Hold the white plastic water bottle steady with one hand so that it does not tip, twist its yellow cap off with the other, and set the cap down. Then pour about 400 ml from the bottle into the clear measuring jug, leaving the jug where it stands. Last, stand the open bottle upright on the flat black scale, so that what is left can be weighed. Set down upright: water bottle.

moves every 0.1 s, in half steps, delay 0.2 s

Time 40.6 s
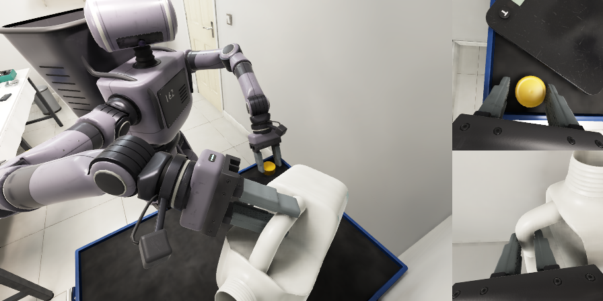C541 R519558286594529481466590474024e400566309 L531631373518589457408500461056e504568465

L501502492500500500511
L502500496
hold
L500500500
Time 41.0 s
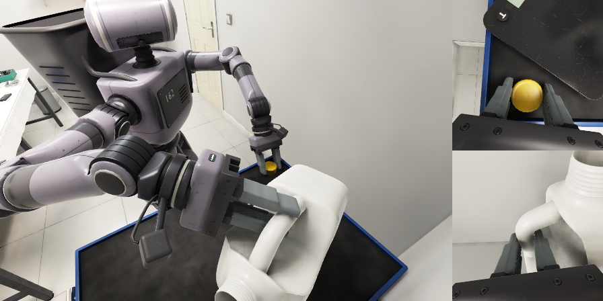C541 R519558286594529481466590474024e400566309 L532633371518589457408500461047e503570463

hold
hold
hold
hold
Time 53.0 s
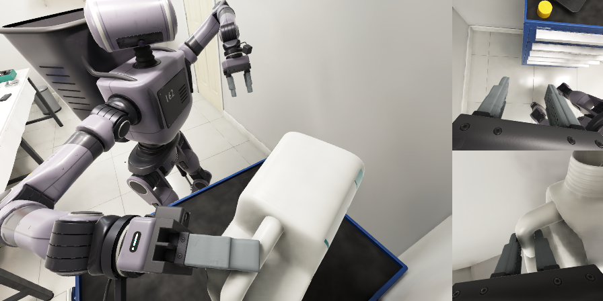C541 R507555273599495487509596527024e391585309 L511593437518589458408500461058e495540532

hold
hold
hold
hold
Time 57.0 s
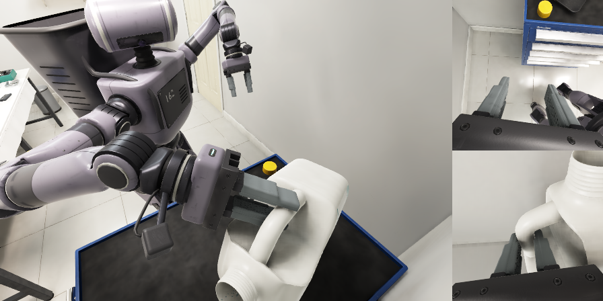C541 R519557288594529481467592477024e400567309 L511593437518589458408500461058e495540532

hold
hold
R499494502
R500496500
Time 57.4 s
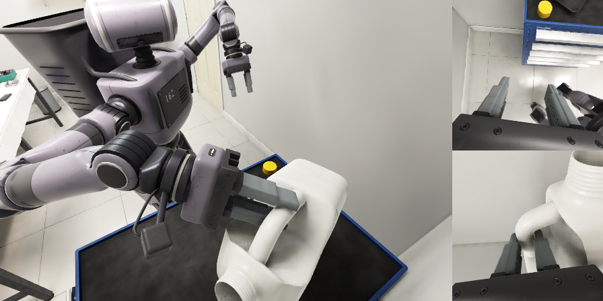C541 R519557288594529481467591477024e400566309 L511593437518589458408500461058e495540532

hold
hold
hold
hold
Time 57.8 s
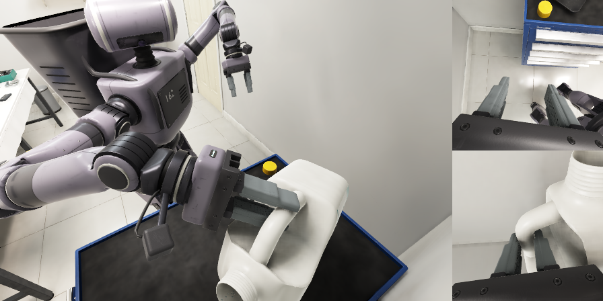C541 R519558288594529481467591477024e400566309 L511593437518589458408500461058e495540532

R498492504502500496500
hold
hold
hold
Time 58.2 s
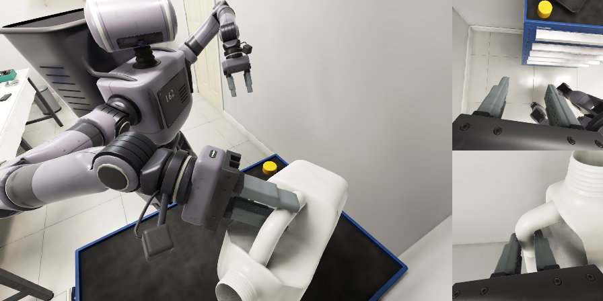C541 R519558288594529481467591477024e400566309 L511593437518589458408500461058e495540532

hold
hold
hold
hold
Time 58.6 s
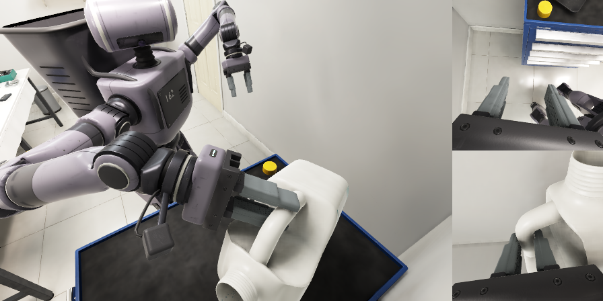C541 R519558288594529481467591476024e400566309 L511593437518589458408500461058e495540532

hold
hold
hold
hold
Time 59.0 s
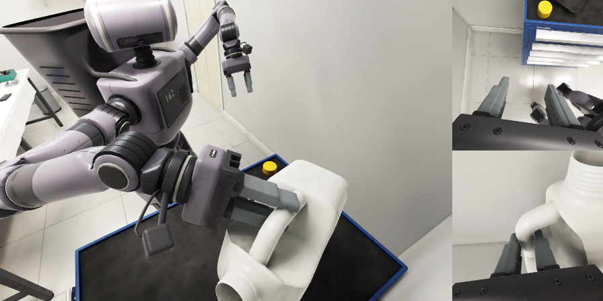C541 R519558288594529481467591476024e400566309 L511593437518589458408500461058e495540532

hold
hold
hold
hold
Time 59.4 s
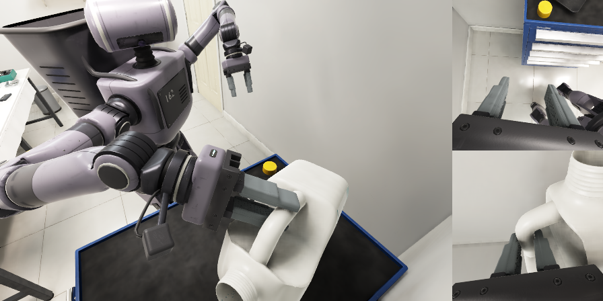C541 R519558288594529481467591476024e400566309 L511593437518589458408500461058e495540532

hold
hold
hold
hold
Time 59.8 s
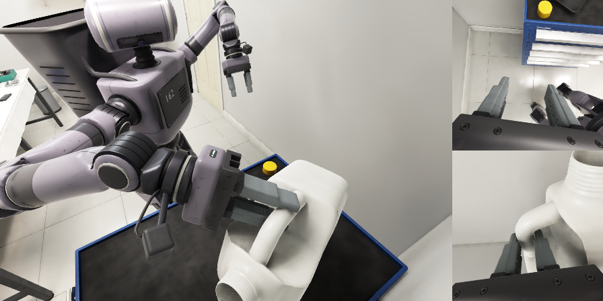C541 R519558288594529481467591476024e400566309 L511593437518589458408500461058e495540532

R498494510498498499500
R500498520495498502500
R503504534489496506500
R505510548483492510500
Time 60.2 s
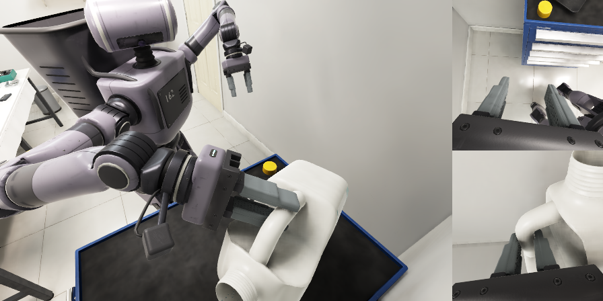C541 R519558288594530481466591475024e400566309 L511593437518589458408500461058e495540532

R504514561478488514500
R504514565476488515500e512484503
R502516564473488517500e514482504
R501518562471486516500e514482504
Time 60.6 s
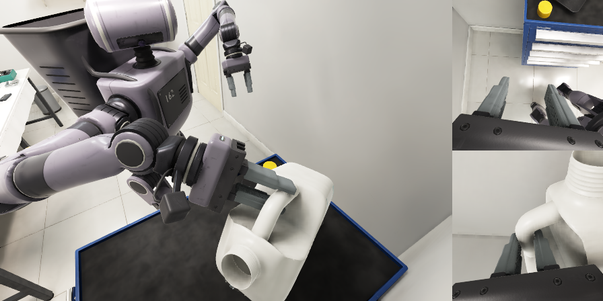C541 R520561297591537481459583462024e401563310 L511593437518589458408500461058e495540532

R498518558471486516500e513480506
R498518554471488516500e516478507
R498518549469488515500e518478508
R497518547468488514500e520478509
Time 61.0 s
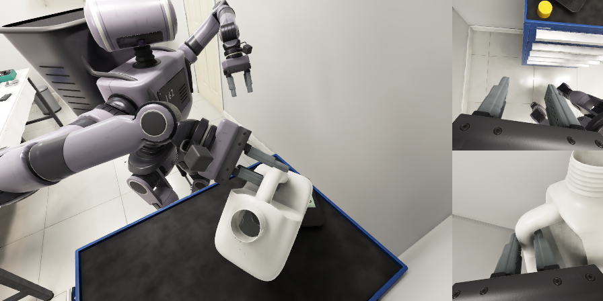C541 R521566310587545480452566442024e404559311 L511593437518589458408500461058e495540532

R495518541467488516500e517474510
R496518540467486516500e519476511
R497516536466486513500
R496518533464488512500
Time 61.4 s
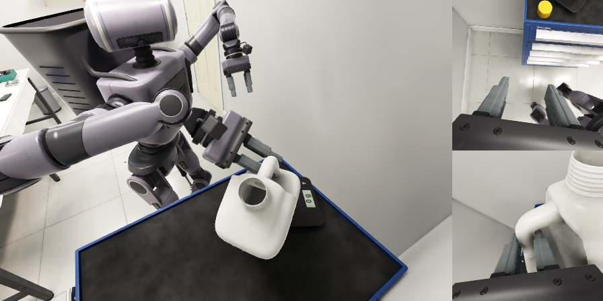C541 R521572320582551476451544425024e407554312 L511593437518589458408500461058e495540532

R497516531463488514500
R498514534465486515500
R505508548469482510500
R511504564475478507500
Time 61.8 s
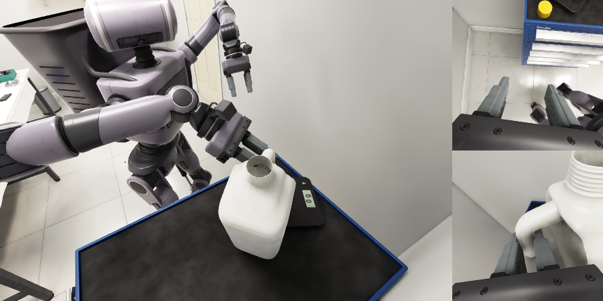C541 R521577328579554470456515412024e412547315 L511593437518589458408500461058e495540532

R520500583483474503500
R526498595488472501500
R530498596494470499500
R527498582494474499500
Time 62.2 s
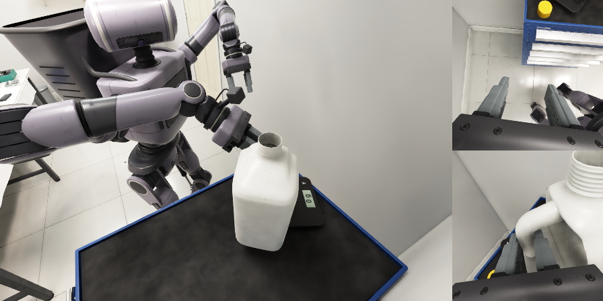C541 R524579340581553474469502405024e417543318 L511593437518589458408500461058e495540532

R519500556494482499500
R511498533494490499500
R504494515
R501492503495498498500
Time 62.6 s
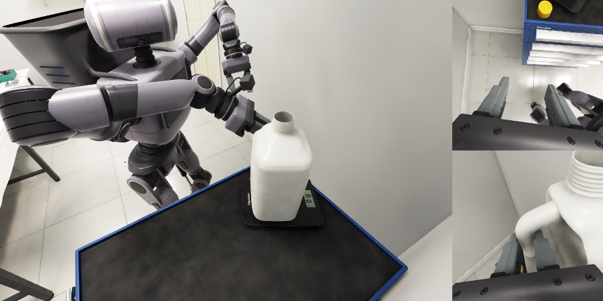C541 R530580358584553490488501401024e426539323 L511593437518589458408500461058e495540532

hold
R496494498
R496496500494502499500
R497498501492500499500
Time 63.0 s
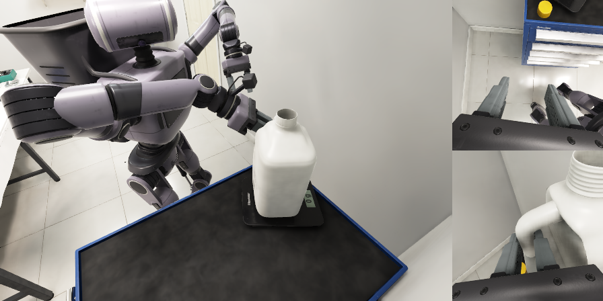C541 R531580359584553492489501401024e426539323 L511593437518589458408500461058e495540532

R497506501490500498500
R495516502490500498500
R495520502
R497516503494500499500
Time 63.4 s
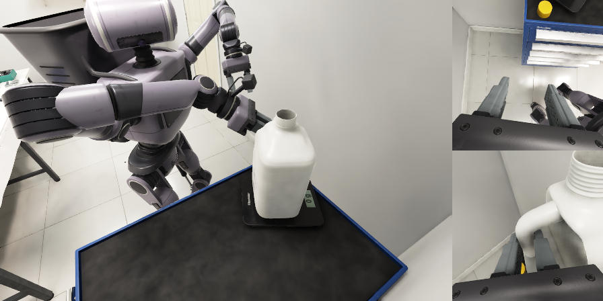C541 R531582359585552490489499401024e426539323 L511593437518589458408500461058e495540532

R497512501494500499500
R497506501
R497502501
R497498501494500499500
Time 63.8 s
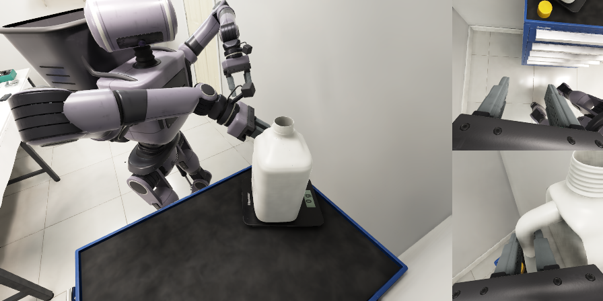C541 R530587359585552489489498401024e428540323 L511593437518589458408500461058e495540532

R498498499498500499520
hold
hold
hold
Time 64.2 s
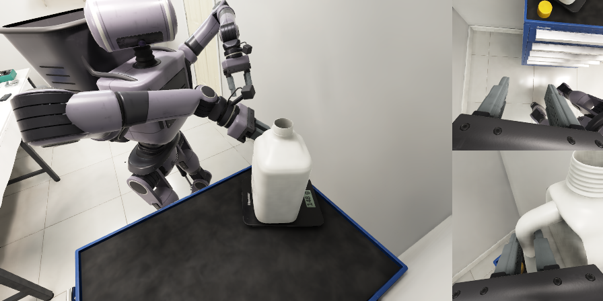C541 R530587360584553490489498401024e428541323 L511593437518589458408500461058e495540532

R497504501
hold
hold
R500502500
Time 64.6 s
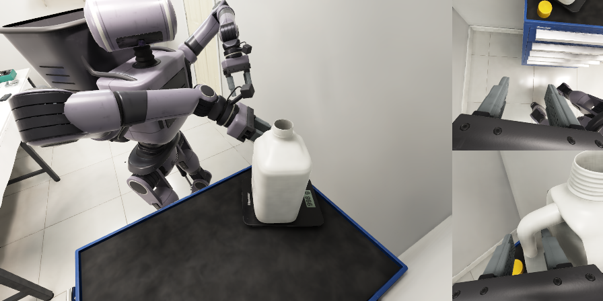C541 R530587360585552489489497401044e428540323 L511593437518589458408500461058e495540532

hold
hold
hold
hold
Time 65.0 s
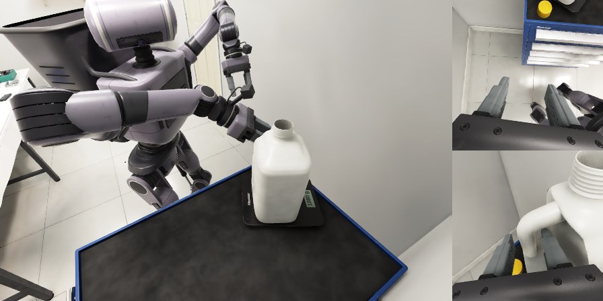C541 R530587360585552489489497401044e428540323 L511593437518589458408500461058e495540532

R501502498
hold
R501502498
hold
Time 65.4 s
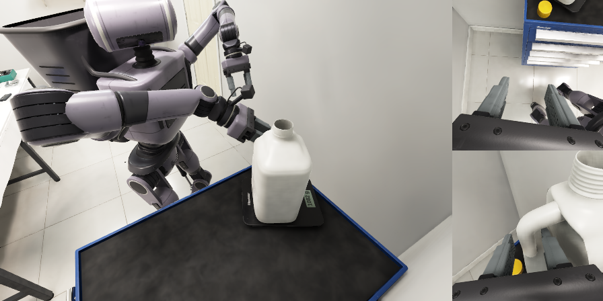C541 R530587359585552489489497401044e428540323 L511593437518589458408500461058e495540532

hold
R493496501
R484490502
R472482503
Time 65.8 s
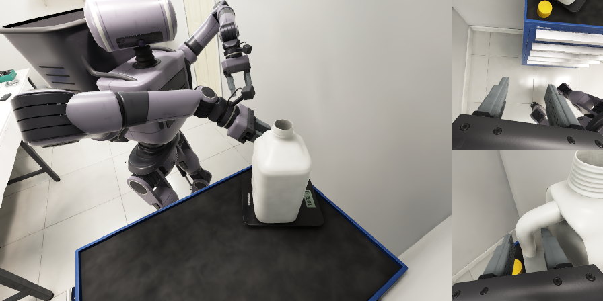C541 R530588359585552489489497401044e429541323 L511593437518589458408500461058e495540532

R461474505
R449466506
R441458509e447504487
R437450509
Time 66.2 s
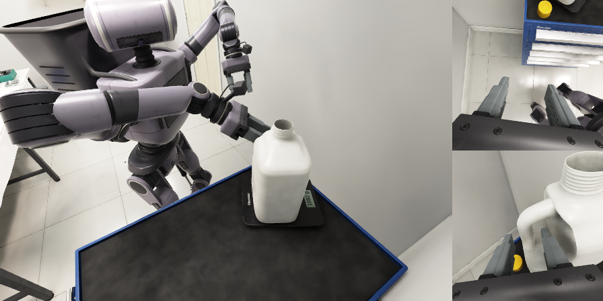C541 R525584360585552489489497401044e423540322 L511593437518589458408500461058e495540532

R438442507
R442440507
R451444507
R465458504
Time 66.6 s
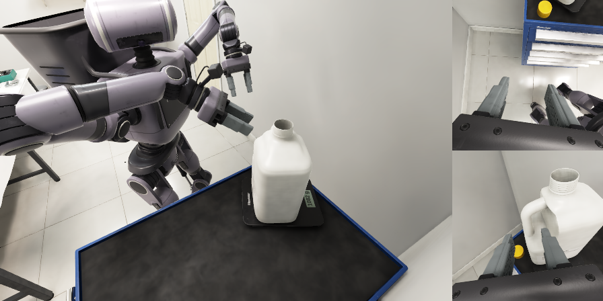C541 R510572362585552489489497401044e408541319 L511593437518589458408500461058e495540532

R479474504
R490488502
hold
hold
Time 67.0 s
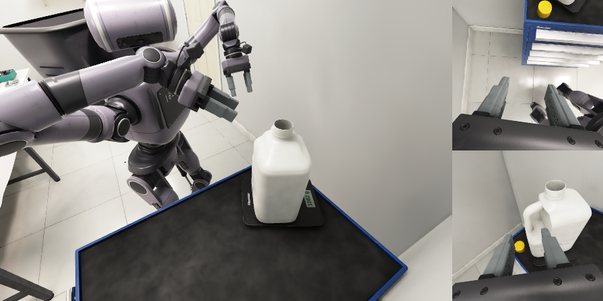C541 R503564363585552489489497401044e404541320 L511593437518589458408500461058e495540532

hold
hold
hold
hold
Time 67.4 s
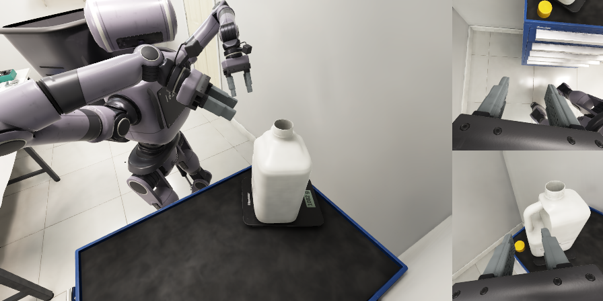C541 R503564363584552489489497401044e404541320 L511593437518589458408500461058e495540532

hold
hold
hold
hold
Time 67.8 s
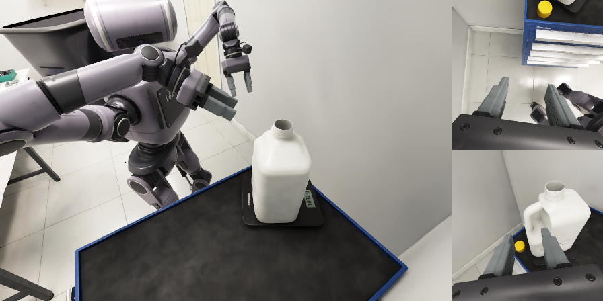C541 R503564363584552489489497401044e404541320 L511593437518589458408500461058e495540532

hold
hold
hold
hold
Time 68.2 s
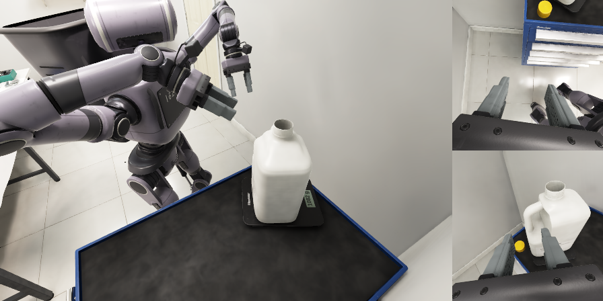C541 R503564363584552489489497401044e404541320 L511593437518589458408500461058e495540532

hold
hold
hold
hold
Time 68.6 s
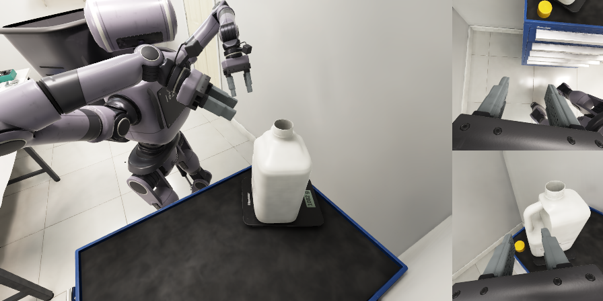C541 R503564363584552489489497401044e404541320 L511593437518589458408500461058e495540532

done
